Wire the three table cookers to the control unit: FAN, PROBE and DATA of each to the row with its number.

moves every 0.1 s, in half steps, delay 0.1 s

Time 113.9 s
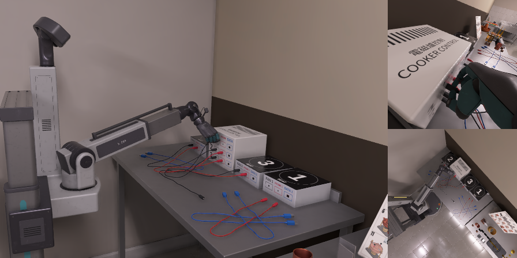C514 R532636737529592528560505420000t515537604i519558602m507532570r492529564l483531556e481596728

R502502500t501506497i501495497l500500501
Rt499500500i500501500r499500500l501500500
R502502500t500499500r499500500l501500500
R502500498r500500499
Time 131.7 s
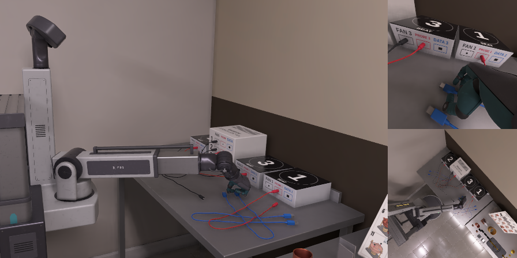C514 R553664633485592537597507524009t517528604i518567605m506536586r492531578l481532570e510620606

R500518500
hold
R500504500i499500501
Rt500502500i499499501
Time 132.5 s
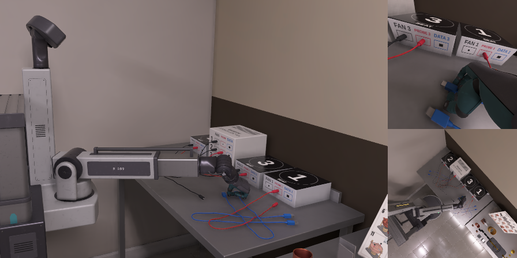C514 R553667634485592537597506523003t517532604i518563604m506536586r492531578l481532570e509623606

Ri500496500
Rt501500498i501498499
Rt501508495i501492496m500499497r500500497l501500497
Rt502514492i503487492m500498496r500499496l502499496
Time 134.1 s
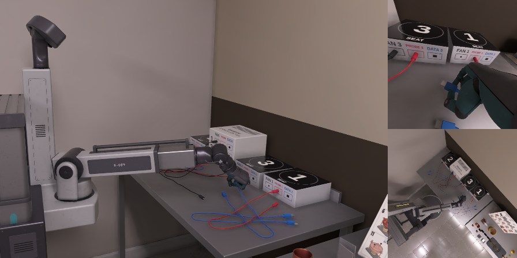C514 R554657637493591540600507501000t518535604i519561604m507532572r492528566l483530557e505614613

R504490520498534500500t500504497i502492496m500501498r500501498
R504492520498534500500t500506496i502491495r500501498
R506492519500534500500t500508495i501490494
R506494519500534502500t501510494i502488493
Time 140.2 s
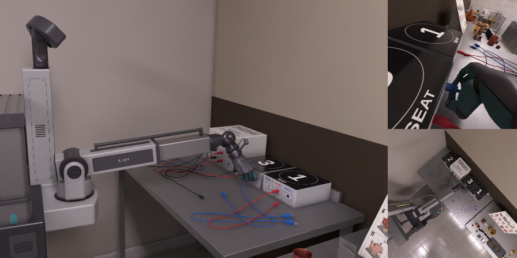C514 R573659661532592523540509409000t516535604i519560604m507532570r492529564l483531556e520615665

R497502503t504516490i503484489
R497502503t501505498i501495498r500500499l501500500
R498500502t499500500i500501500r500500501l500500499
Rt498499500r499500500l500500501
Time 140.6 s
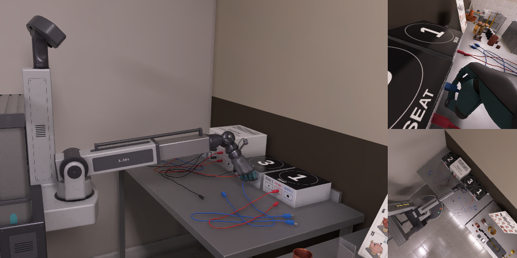C514 R573659661532592523541509409000t517535604i520560604m507532570r492529564l483531556e519615664

R500502500t499499500i499500500r499500500l500500501
Rt500498500i499500500r500500499
Rt500496499i499502500
Rt499493500i499506501m500500503r500500503l500499504
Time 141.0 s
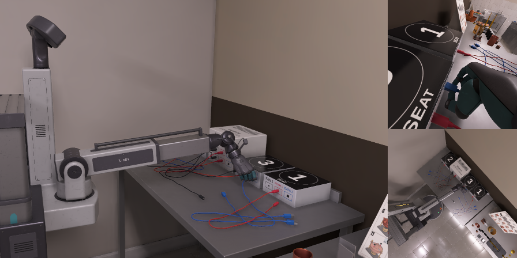C514 R572659661532592523541508409000t516534605i518562605m507532570r492529564l483531556e519615665

Rt501494499i499506500m500502511r500499506l500500508
Rt501498500i499503500m500501508r499501509l500500506
Rm500501506l500501508
R500500498t501501500i500499500m500501503l500501505
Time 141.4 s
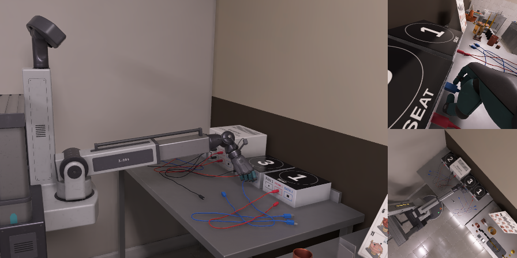C514 R572659661532592523541508409009t516527604i517568605m507533578r492529570l482531562e519615665

R498498498m500501503r500501503l500502504
R493490495m500501503r500501503l500501502
R486480493m500501503r500501503l500501502
R479472486500496500500m500501503l500500502
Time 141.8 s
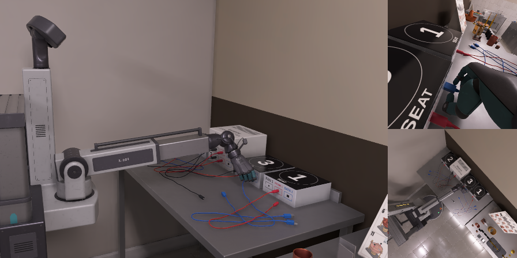C514 R571658660532592523541508409008t517528604i518568605m507534581r491530576l482532567e518614664

R475472479500492500500m499501503l500500503
R474482473502482498500m499501503
R475492471502470498500m500501503
R476498466502466498500
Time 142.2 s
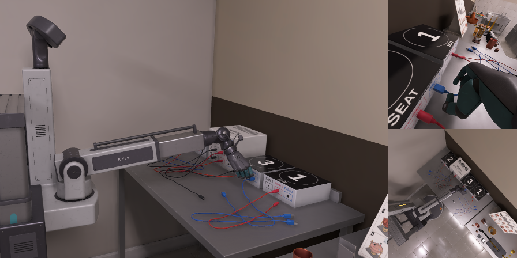C514 R566653656531592526547508412008t517528604i518567605m506535584r491531578l482532570e511610658

R476500464503464497500
R476502462503464497500
R474502463502464498500
R474500465501464496500
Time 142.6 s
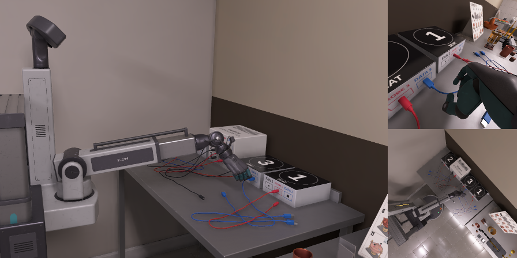C514 R560653649524591535570509429008t517528604i518567605m507536586r491531578l482532570e503610643

R474500465503464495500
R476502464503464497500
R476502464502464500500
R476502464504464499500
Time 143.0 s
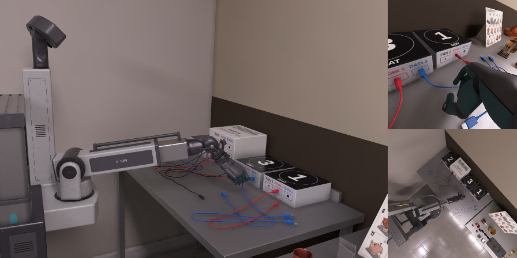C514 R554653641516589542587507451008t517528604i518567605m507536586r491531578l482532570e496612628

R476502464504464499500
R476502464504464499500
R474502465504464499500
R474502465504464499500
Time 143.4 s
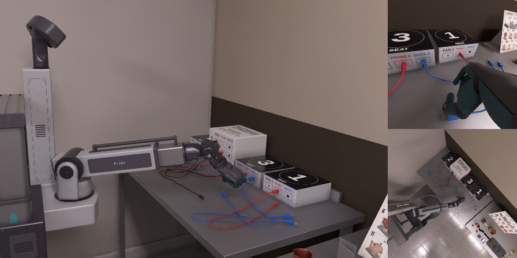C514 R548653634505588547597507477008t517528604i518567605m507536586r491531578l482532570e494613613

R476502464504462499500
R476502464502462500500
R476504466502466500500
R481514477504472499500
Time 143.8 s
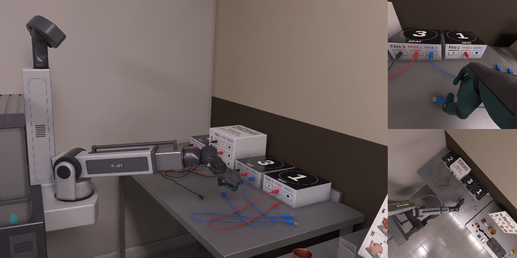C514 R542653626492587549600507505008t517528604i518567605m507536586r491531578l482532570e494613600

R485524489502480500500
R492526500500490502500
R497522505
R501514506
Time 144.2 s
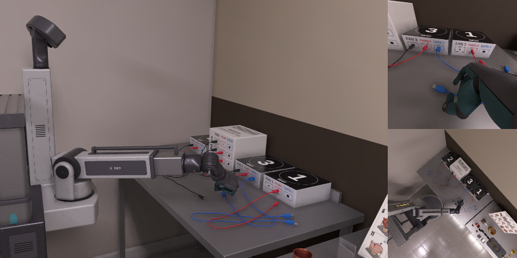C514 R538657623485586549598506520008t517528604i518567605m507536586r491531578l482532570e495617594

R503504503500500500500
hold
hold
R501504506
R501510514500498500500
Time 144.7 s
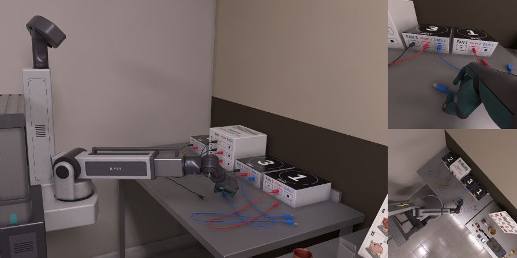C514 R538659624484586549598506521008t517528604i518567605m507536586r491531578l482532570e495619594

R501518524
R500522531500498500500
R502524526500498500500
R501524516
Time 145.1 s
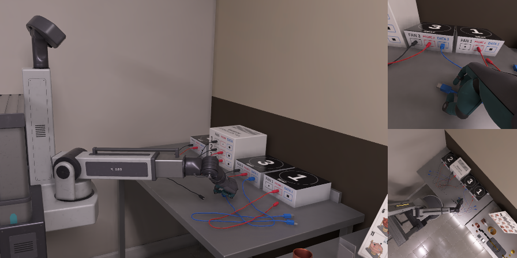C514 R538662628484586548597506522008t517528604i518567605m507536586r491531578l482532570e495621598

R500522508
R499516506
R501510504
hold
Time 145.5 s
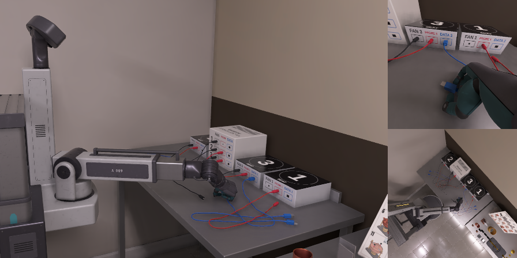C514 R538667631484586548597506523008t517528604i518567604m507536586r491531578l482532570e495625600

hold
Rt500502500i500500501
Rt500505500i500497501
hold
Rt500504500i500496501
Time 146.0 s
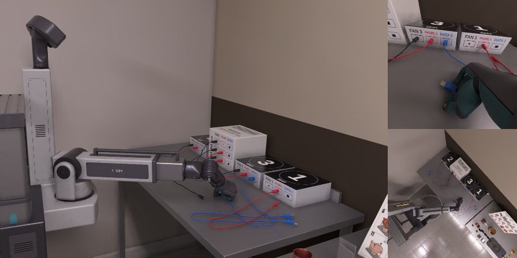C514 R538667631484586548597506523006t517530604i518565604m507536586r491531578l482532570e495625600

Ri500496500
Rt500502500i501496500
Rt500501499i500497499
Rt501509495i502490495m500499497r500499496l501500498
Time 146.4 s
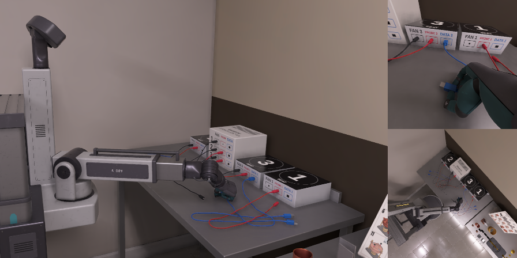C514 R538667631484586548597506523000t517533604i519561604m507536586r491531578l482532570e495625600

Rt502516491i503485490m500498496l502499496
Rt502517490i504483489m500498496r500499496
R500500500t502518490m500498496r500499496l502499496
R500492500m500498496r500499496l501499496
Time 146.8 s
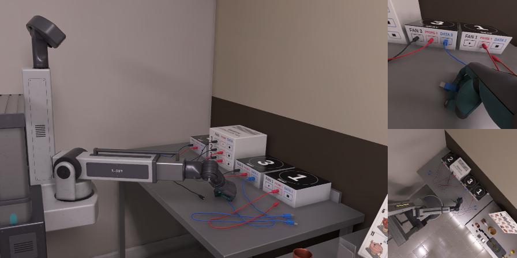C514 R538667631484586548597506523000t518534604i519559603m507534583r491530575l483531567e495626600

R500480500t502516491i503486492m500499496r500499496l501499496
R501466504t501511494i502490495m500499496r500499496l501499496
R502458510500504500500t501508495i502492496m500499496r500499496l501500496
R501458524500514500500m500499496r500499496
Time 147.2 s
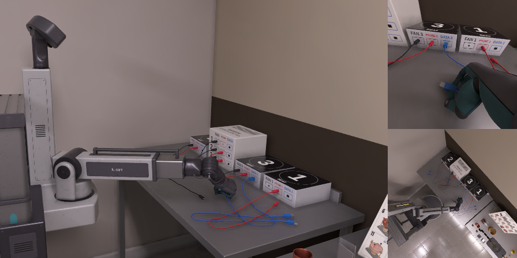C514 R537663631483586548597506522000t518534605i519559604m507533578r492529571l484530562e495622600

R500462539498524500500m500499496r500499496
R499466551498530502500t501509495i501490495m500500496r500500496l500501499
R498472560500532502500t501511494i501489494r500500496l500501499
R498484568500534500500t501513493i501487492m500501498l500501499
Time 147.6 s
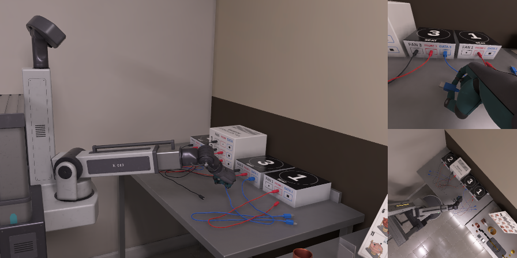C514 R537654639491586550600507506000t518535604i520560604m507532573r492528567l484530558e490614610

R497494572500534500500t501514491i502486490m500501498r500500497
R497498574500534500500t502516490i501484489
R499500574498534500500t503518488i498484489
R499502572498534502500m500500499r500501498
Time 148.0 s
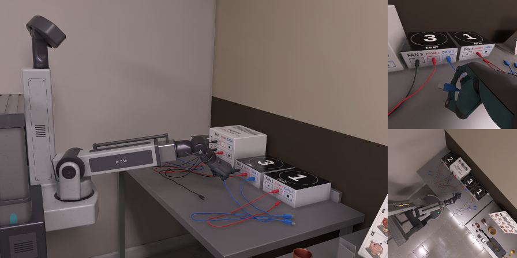C514 R537652655504586550598507480000t516535605i522559603m507533571r492528565l483531556e484613628

R497502574500536502500
R497502574500536502500
R499502572500534502500
R499504572500534502500
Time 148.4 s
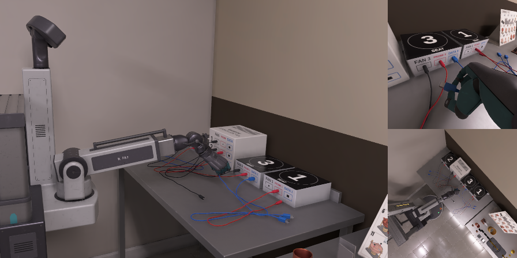C514 R537652671516587547589508455000t517535605i519559604m507533570r492529564l483531556e480612649

R499504572500534502500
R499504572500534502500
R499504572500534502500
R499502572500534502500
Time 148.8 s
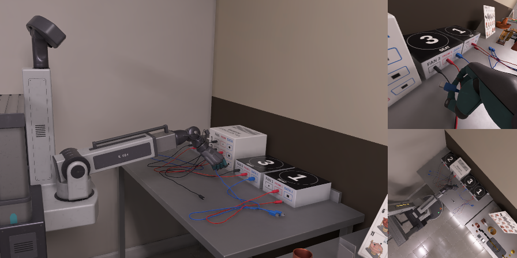C514 R536653686526587541574509433000t517535605i519559604m507533570r492529564l483531556e480612670

R500502569500534502500
R502506559500530502500
R506508546500522500500
R513516534500512500500t502516489i503485490
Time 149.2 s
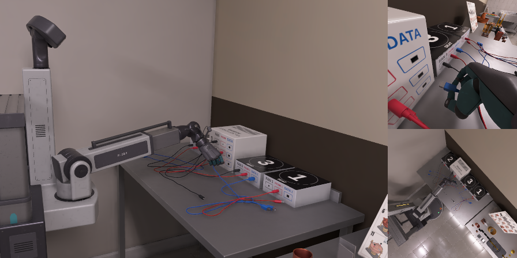C514 R536654701535587533555510417000t517535605i519559604m507533570r492529564l483531556e482612691

R520522524500504502500t501512493i502489494r500500498
R521520514t501509495i501491496
R518516508
Ri502491495
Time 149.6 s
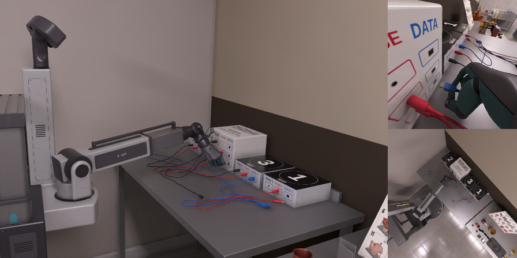C514 R540657707537588531550510414000t517535605i519560604m507533570r492529564l483531556e486615698

R504502499
R502500498
hold
hold
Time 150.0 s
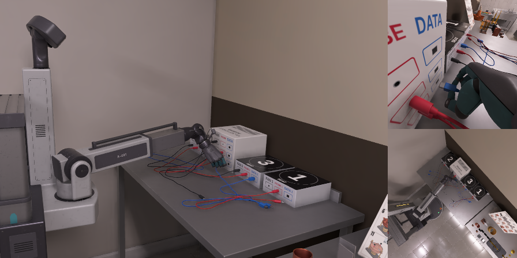C514 R541659708537588531550510414000t517535605i519560605m507533570r492529564l483531556e487616699

hold
hold
R502500498
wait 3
R504500499500508500500
R504500499498514498500
R504502499498516498500
